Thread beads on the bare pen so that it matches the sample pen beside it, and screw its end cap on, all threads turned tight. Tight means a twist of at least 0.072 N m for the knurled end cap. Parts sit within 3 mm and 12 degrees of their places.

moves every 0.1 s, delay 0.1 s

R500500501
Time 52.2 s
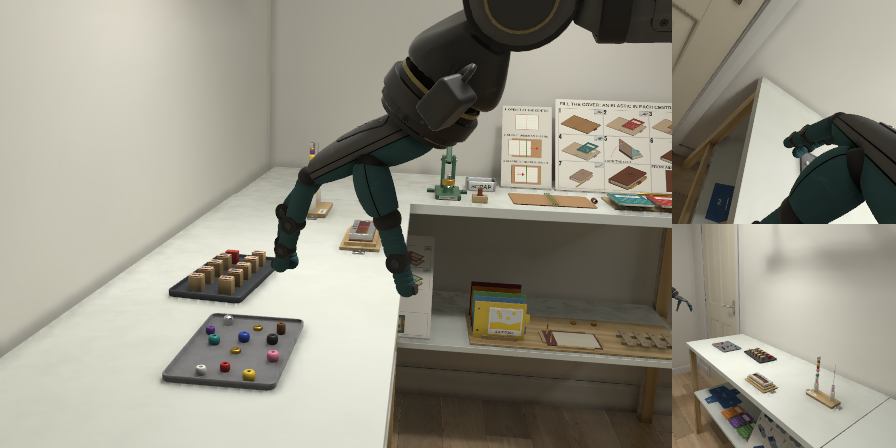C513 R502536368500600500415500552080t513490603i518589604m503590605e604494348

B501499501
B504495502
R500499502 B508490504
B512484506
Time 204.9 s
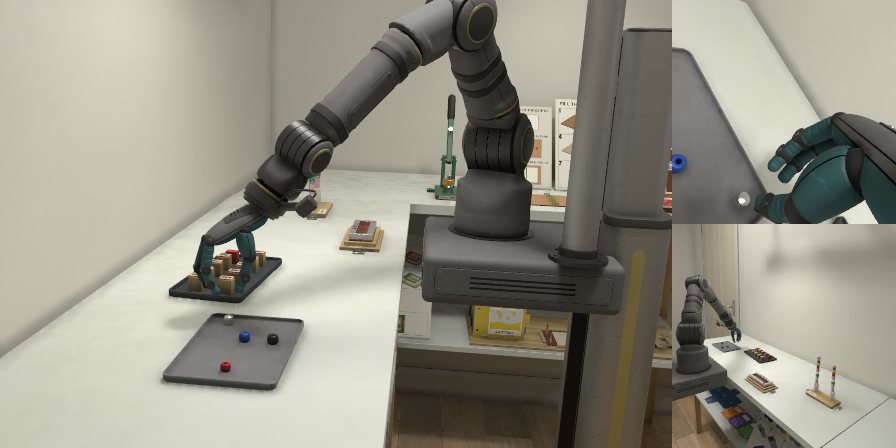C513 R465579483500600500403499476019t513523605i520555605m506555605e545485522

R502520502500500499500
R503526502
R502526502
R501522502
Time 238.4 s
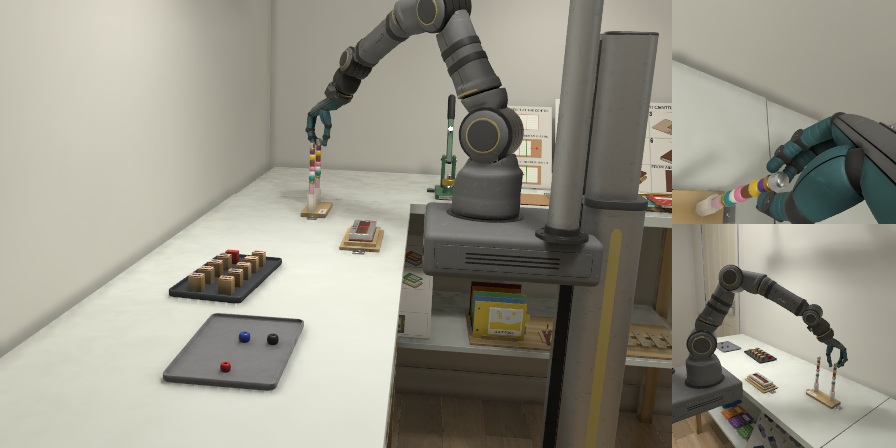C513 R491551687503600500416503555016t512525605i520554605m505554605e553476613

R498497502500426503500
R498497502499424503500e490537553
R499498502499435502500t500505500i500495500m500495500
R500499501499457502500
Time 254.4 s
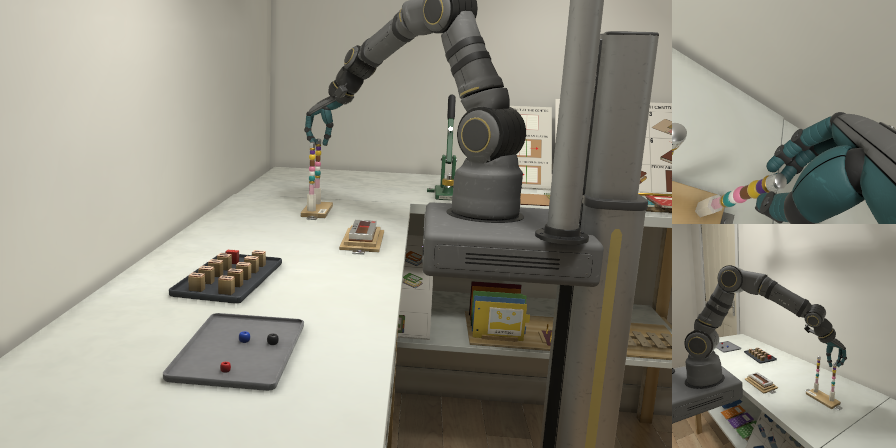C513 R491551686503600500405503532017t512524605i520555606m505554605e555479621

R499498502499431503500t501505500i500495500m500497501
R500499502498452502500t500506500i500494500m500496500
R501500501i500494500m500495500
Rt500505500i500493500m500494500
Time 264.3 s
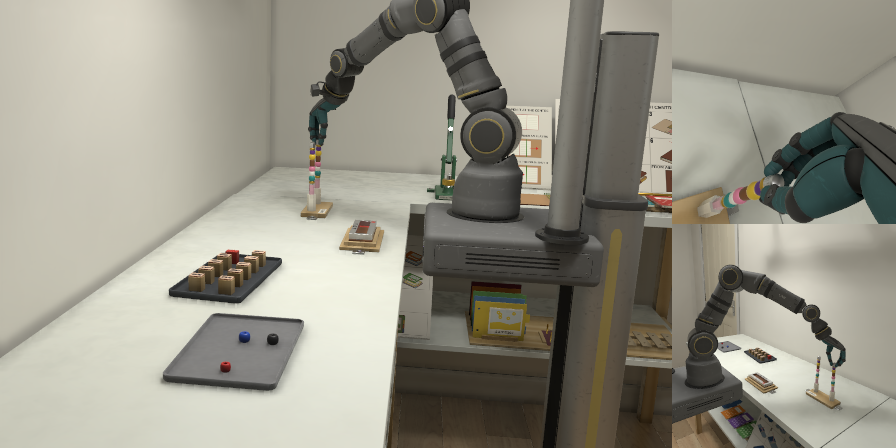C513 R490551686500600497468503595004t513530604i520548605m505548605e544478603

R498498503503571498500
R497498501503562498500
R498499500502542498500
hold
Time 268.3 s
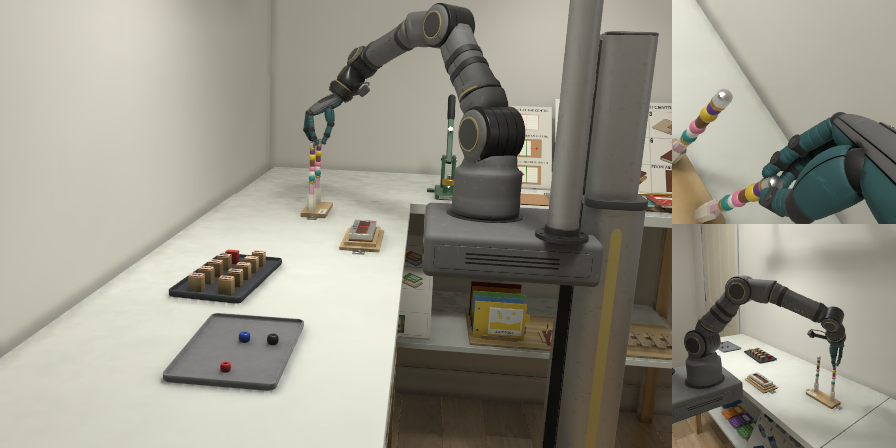C513 R491551686501600499400501502004t511530604i521547606m505548605e558480624

R500500500501567500500t504512496i498492497m500493497
R499499500501564501500t504514495i498492497
R498499500501561501500t505514495m499492497
R497499500501559501500
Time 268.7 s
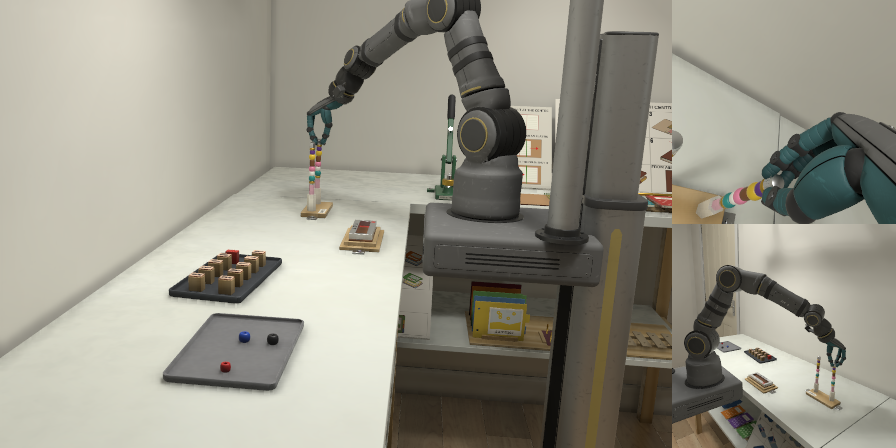C513 R491551686502600498427502568003t511531604i521546605m506548605e554475611

R497499501501561500500m499492496e456511465
R498499502502564500500
R498498502503568499500
R498497502503570498500
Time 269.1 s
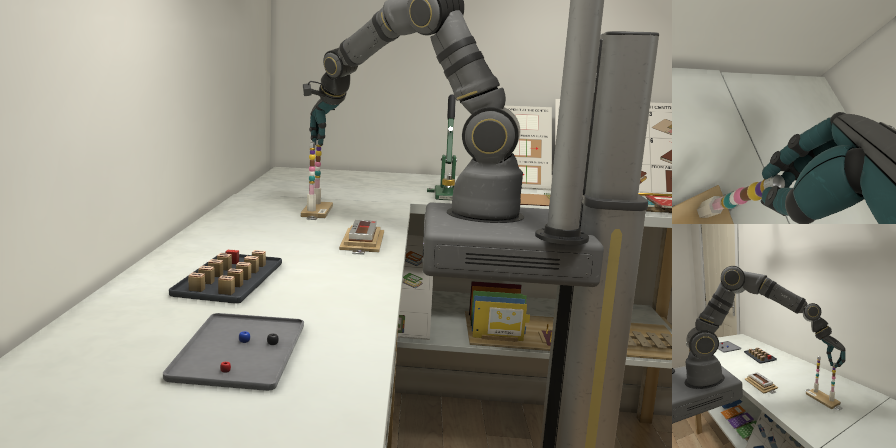C513 R490551686500600497485503599003t511530604i521546605m505547604e540480602

R497498501503563498500
R498498500502544498500
R499499499
hold
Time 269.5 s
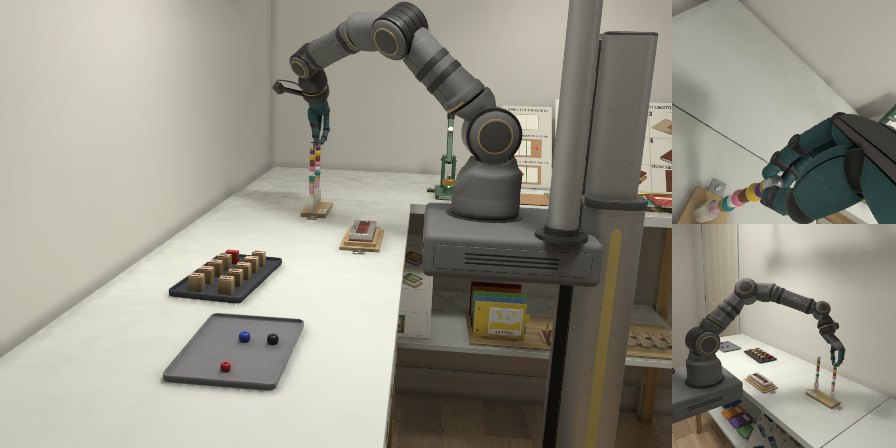C513 R490551687500600500546500589003t511530604i521546605m505547604e528490601

hold
hold
hold
Rt503509497i498495498m500496498
R500499499500496500500t500501500i500499500m500499500
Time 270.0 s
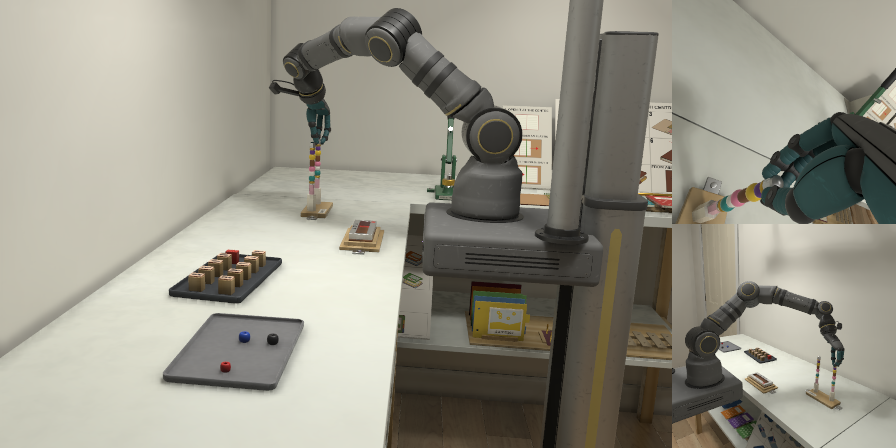C513 R490551687500600500549500587003t511530604i521546605m505547604e527491601

R500499499500479500500t500499500i500501500m500501500
R501500499500460500500t500499500i500501500m500501500
R501500500500446500500t500498500i500502500m500502500
R501500499500439501500t500498500i500502500m500503500
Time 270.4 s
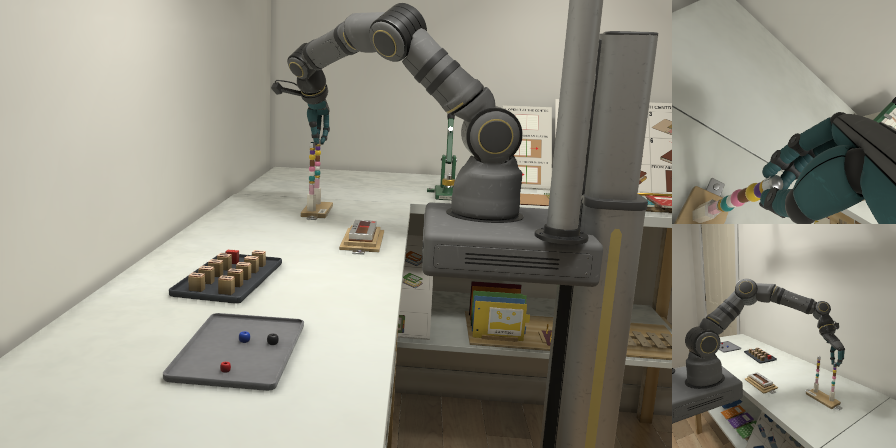C513 R490551687501600500526500596007t511528604i521548606m505549605e534484600

R501500499500436501500t501495500i500507499m500506500
R501500500500436501500
R501498501501437501500t501498500i499505500
R501496502502439501500t501500500i499502500
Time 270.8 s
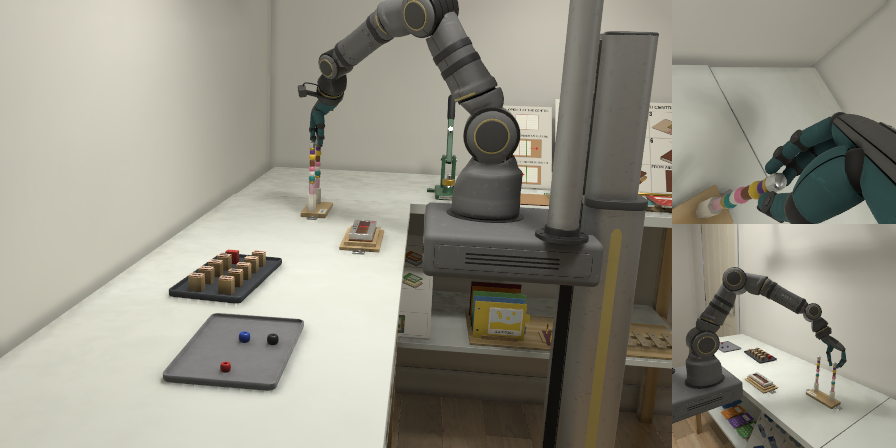C513 R490552686501600498459502591017t512524604i521554605m505554605e549476607

R500495502502439501500m501500500
R499495502501437502500
R498497502500435502500
R498497502499436503500
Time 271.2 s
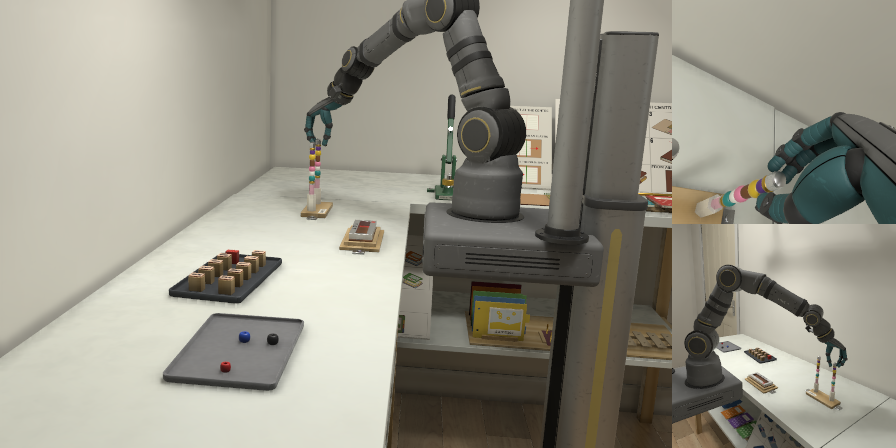C513 R491551686503600500411503545018t512524604i520555605m506555605e557477619

R499498502499450503500
hold
hold
hold
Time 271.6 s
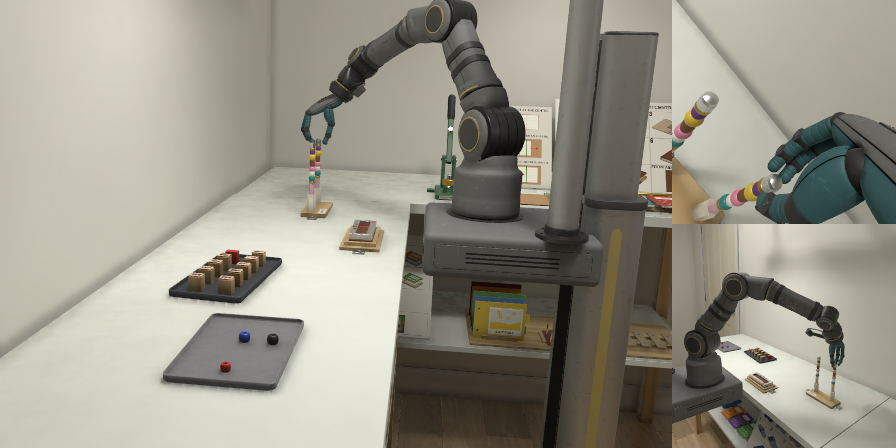C513 R490551687501600501400501496017t512524604i520555605m506555605e557482628

hold
hold
R500499500t500501500m500499500
Rt500504500i500496500m500496500
R500499499500501500500m500496500
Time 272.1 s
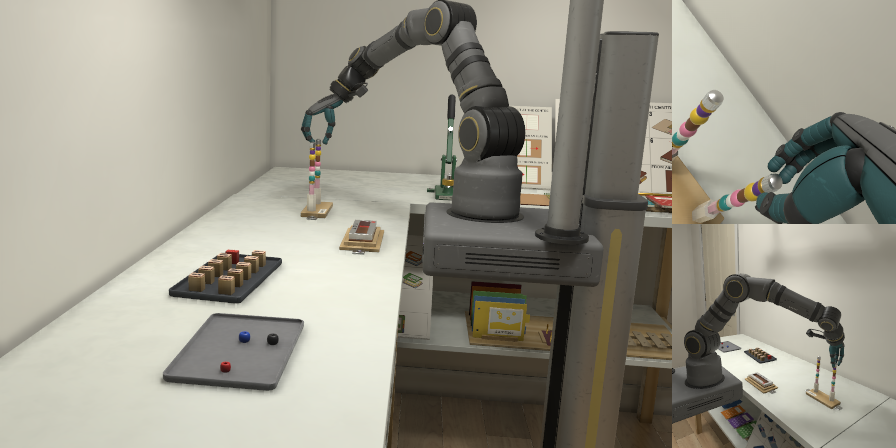C513 R490551687500600500400500495017t513525604i520555605m506554605e557482628

R500499499500502500500t500504500m500495500
R501499498500509500500t500504500i500496500m500495500
R501499498500518500500i500496500m500495500
R501500498500536500500t500499500i500496500m499500500
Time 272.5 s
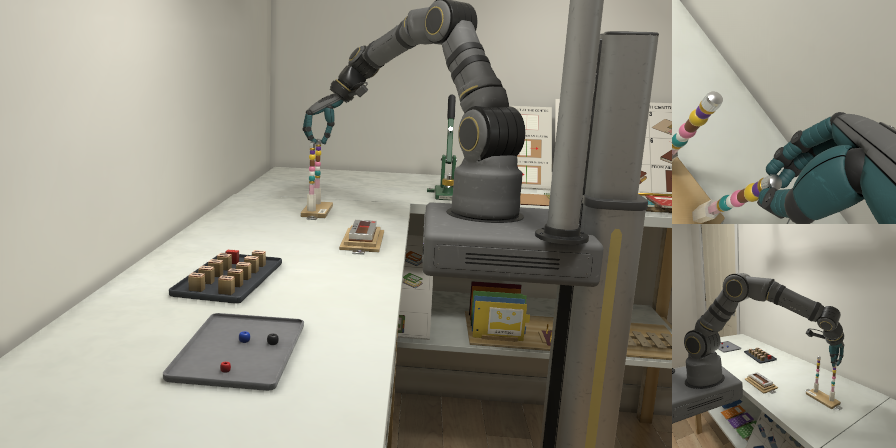C513 R491551687500600500400500500008t513528605i520550605m506549605e558481626

R500500498500553500500t500503499i500499500m499499499
R500500499500562500500t501510497i499498499m499496498
R499500499500563500500t502516495i499496498m500493497
R498499500500561501500t502516494i499494497m500492496
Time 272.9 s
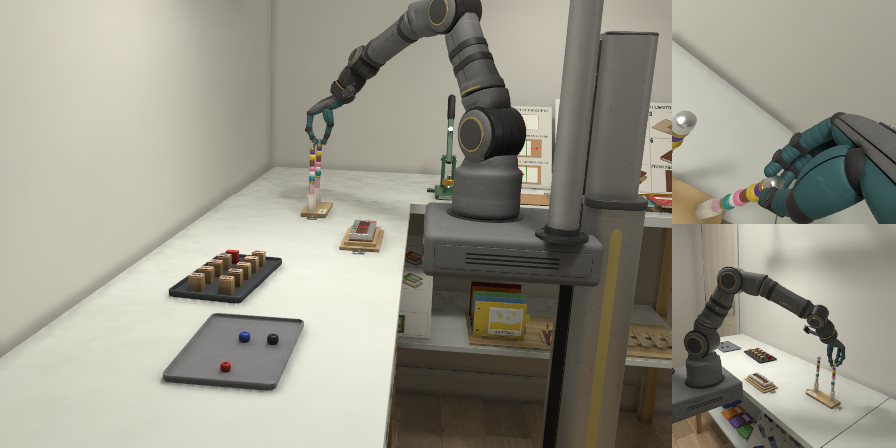C513 R491551686502600499414502551006t512530604i520549605m505549605e556475615

R497499500501560501500t503515495m500490496
R497499501501561501500t505514495
R497498502502565500500i498493497
R497497502502566499500i498493498
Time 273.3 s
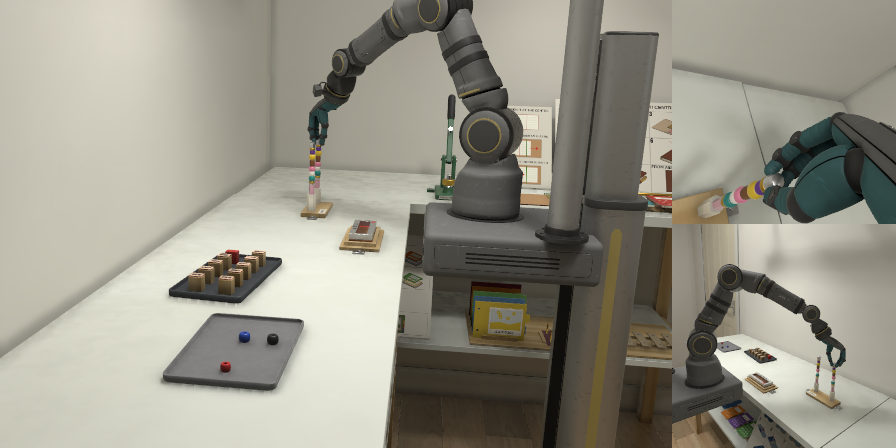C513 R490551686500600497464503593004t510532604i520549605m506548605e546477605

R497497501503550499500
R498497500503530499500
R499498500
Rt506513495i498492497
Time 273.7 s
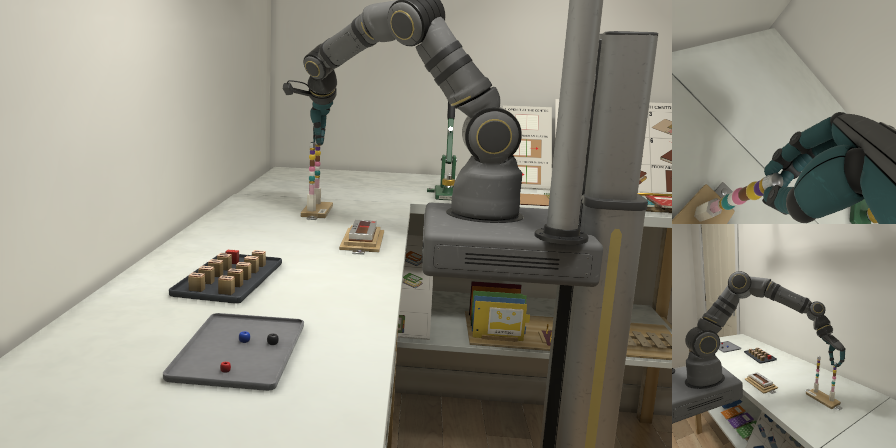C513 R490551686499600500515500599004t511531604i520549605m506547605e536482601

hold
hold
hold
Rt503511497i499493498m499496498
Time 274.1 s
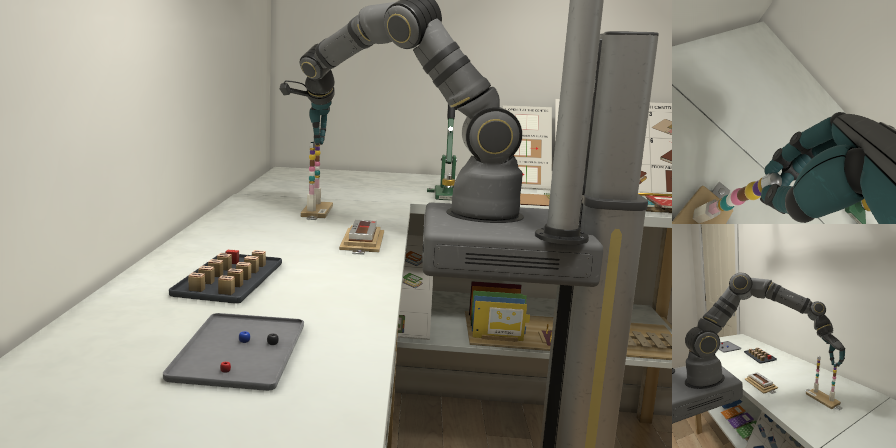C513 R490551686500600500516500599004t512531604i520550605m506546605e536483601

R499499500500496500500t501504499i500498499m500499499
R500499500500479500500t500499500i500501500m500501500
R500499500500460500500m501502500
R502500500499446500500t500498500i499501500m500502500
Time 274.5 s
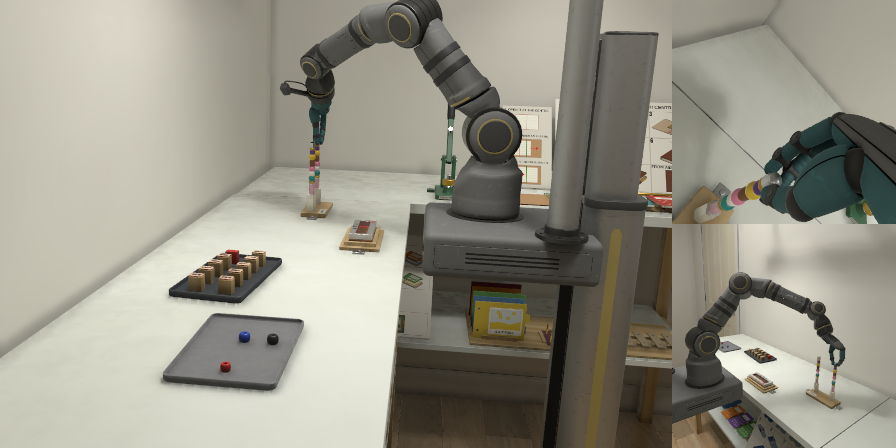C513 R490551686500600499499501600007t512530604i521552606m506547605e539480602

R501500500500439500500t500498500i499502500m500503500
R501499501501438500500t500495500i500504500m500505501
R501497502502439501500m500504500
R501496502502439502500t500498500i500502500m500502500
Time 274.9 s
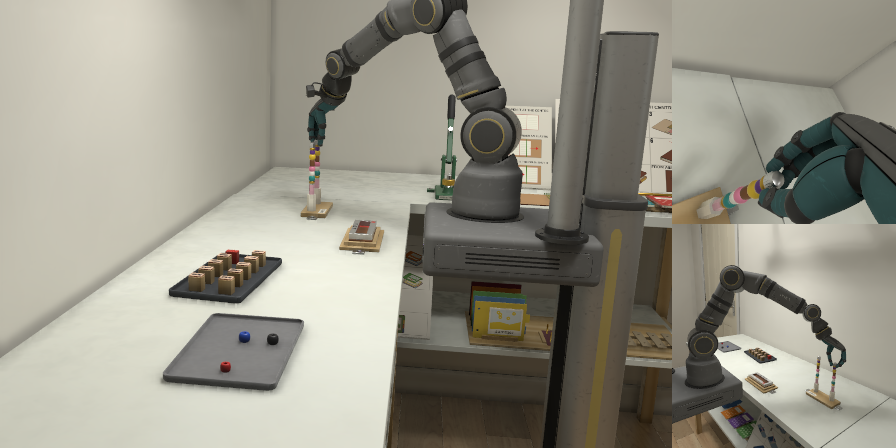C513 R490552686502600498444502583013t512527604i520554606m506551605e553475611

R500496502501437502500t500499500i500499500m500503500
R499497502500435502500
R498497502499435502500t500499500i500499500
R499498501499450503500
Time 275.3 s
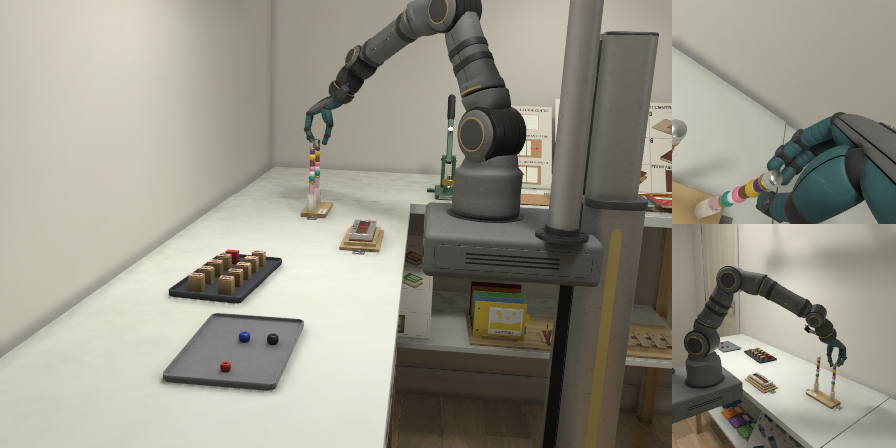C513 R490551687502600500404502529016t512525604i520554606m506554605e558479623

R500499501499470503500
R500500500
hold
hold
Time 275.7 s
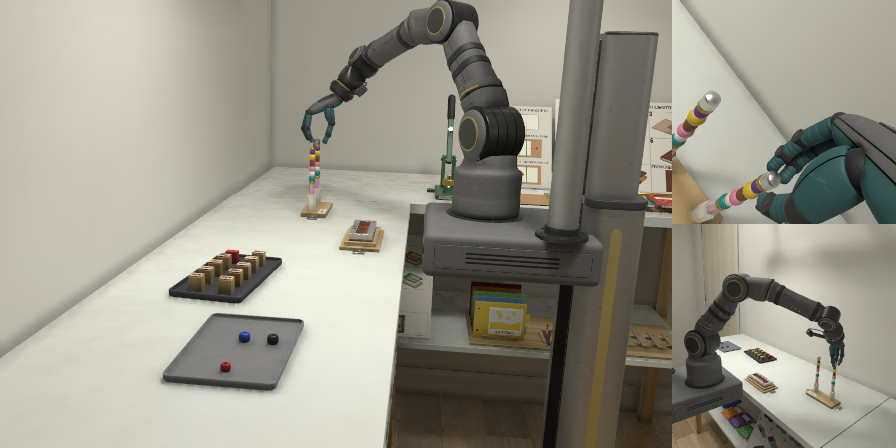C513 R490551687500600500400500495017t512524604i520554606m506554605e558483629

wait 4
R499500499
hold
hold
hold
R499500499500500499500t500501501i500497500m500498500
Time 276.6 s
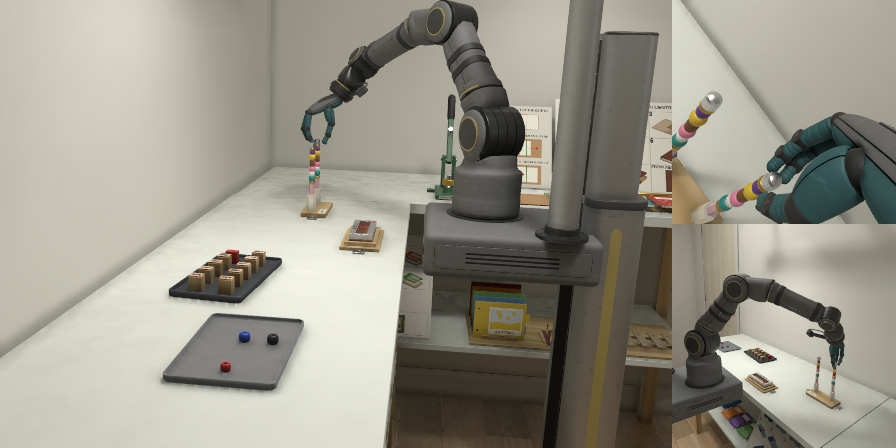C513 R490551687499600500400499494017t512524604i520554606m506554605e558483629

R499500498t500504501i500494500m500495500
R499500498500501499500t500505500i500494500m500495500
R500500499500502500500t500506500i500494500m500494500
R501500499500509500500t500506500i500493500m500494500
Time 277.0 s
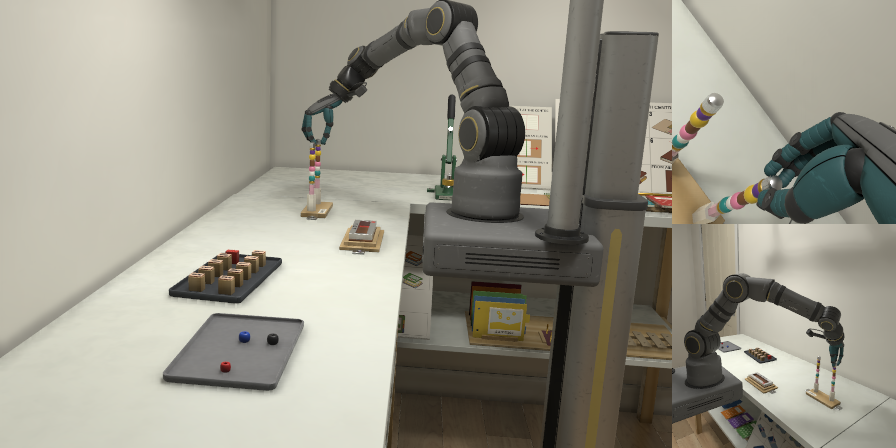C513 R490551686500600500400500495008t512528605i520549606m506549606e558482628

R503500499500518500500t500501500i500499500m500494500
R502500499500536499500t501507497i499496498m499497498
R501500499500553499500t502514495i498494497m499495497
R500500499501561500500t503518493i498493497m499494496
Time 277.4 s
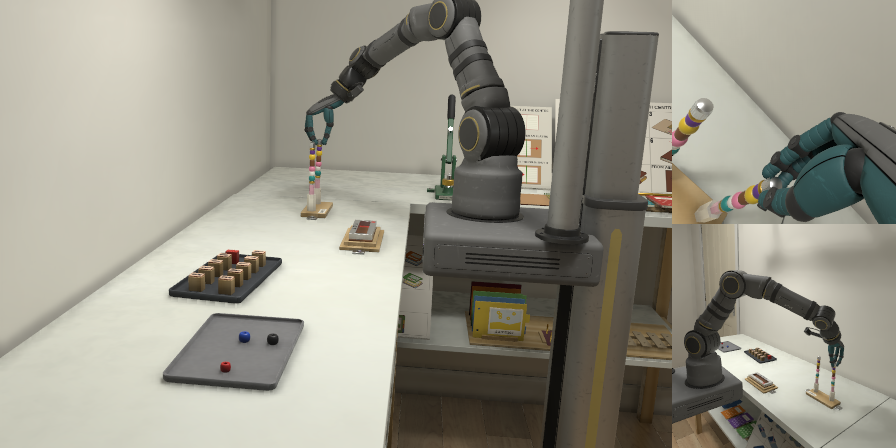C513 R491551686502600499404502527006t511529605i520547606m505548606e558478622

R499499499501562501500t504518494i498493497m499492496
R498499500501560501500i498492497
R497499500501559501500m500492495
R497499501501560501500t505515494m500491495
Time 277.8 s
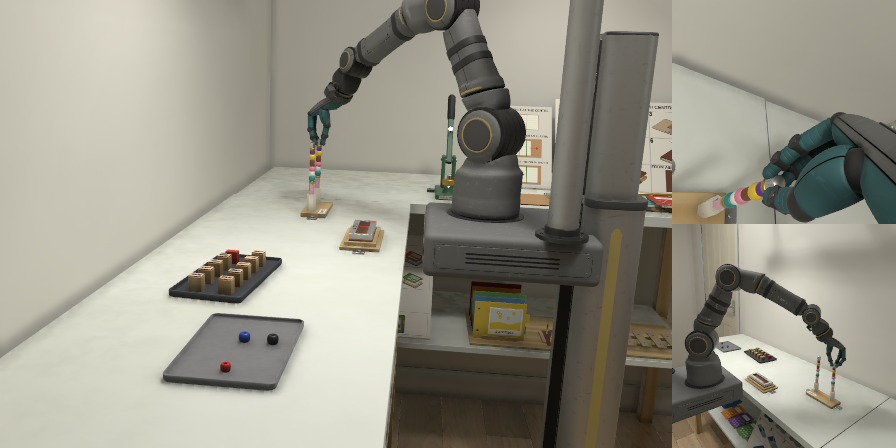C513 R491551686501600498441502581003t510531604i520546605m505548605e553475610

R498498502502564500500
R498498503503567499500
R498497502503553499500
Rt507514495
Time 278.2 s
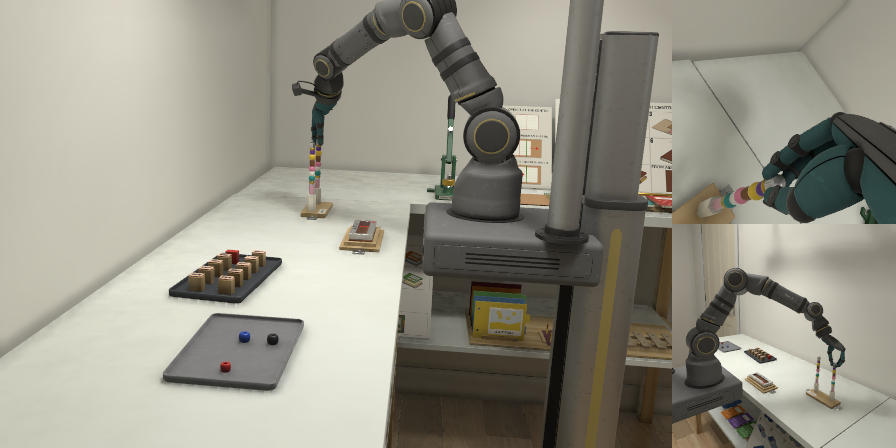C513 R490551686500600498504502600003t510531604i521546605m505548605e539480603

R499498500502514499500
hold
hold
hold
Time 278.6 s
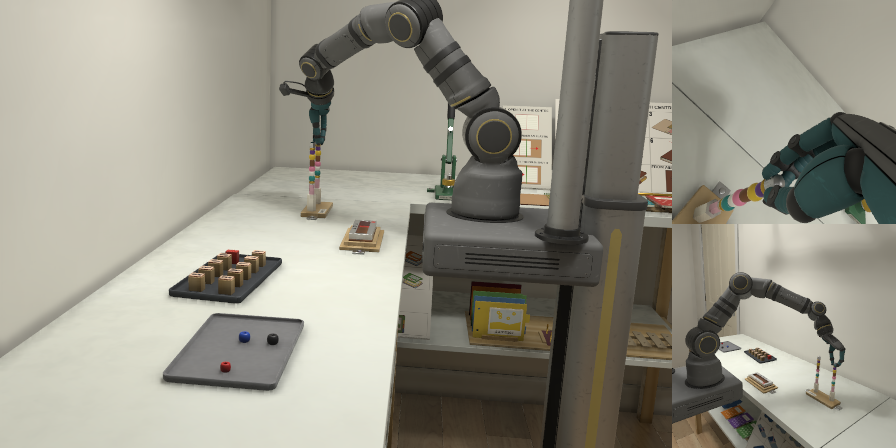C513 R490551686501600500516500599003t510531604i521546605m505549605e536482602

Rt506512496i498494497m500492496
R501499500500496500500t502504499i499498499m500497499
R501499500500480500500t500499500i500501500m500501500
R502499500500461500500t500499500i500501500
R502500499499446500500t501498500i500502500m500502500
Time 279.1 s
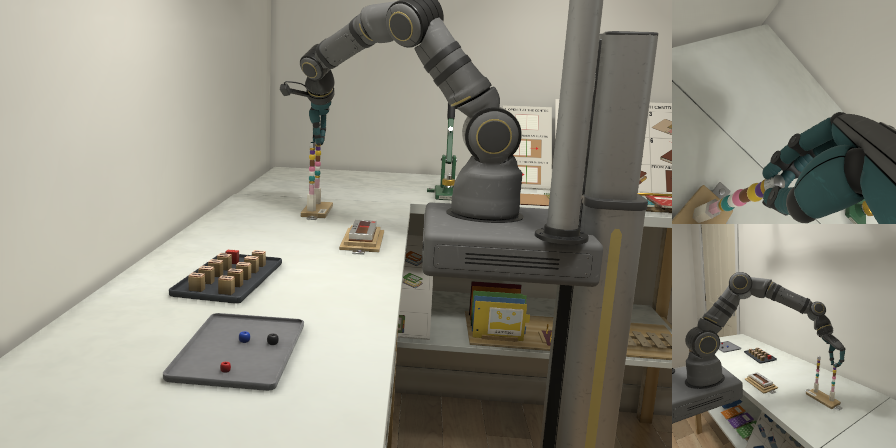C513 R490551686501600500505500600006t509530604i521547605m505550606e540480602

R502500500500439500500t501498500i500502500m500502500
R501499500501437501500t501495500i500506500m500505500
R501497502501438501500t502494500i500507500m500505500
R501496502501438501500t502497501i499506500m500503500
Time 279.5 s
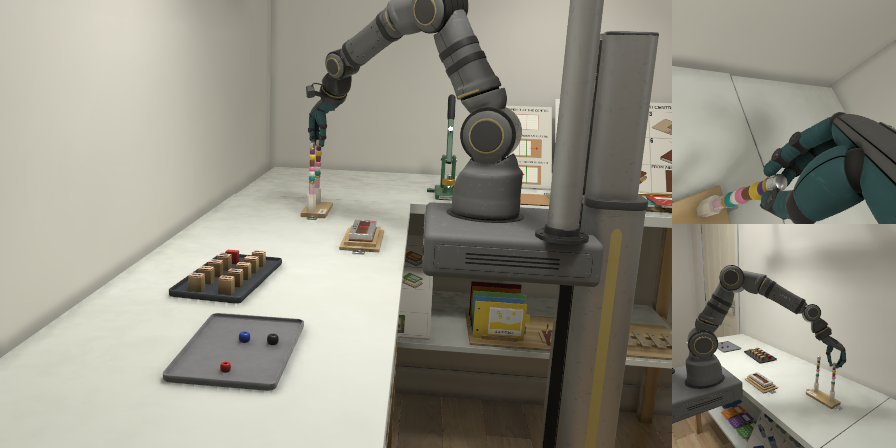C513 R490552686502600498444502583013t510526604i521551605m505553606e553475611

R499496502501437502500t502499500i499502500
R498497502500435503500t501500500m500499500
R498497502500436503500
R499497502499450503500
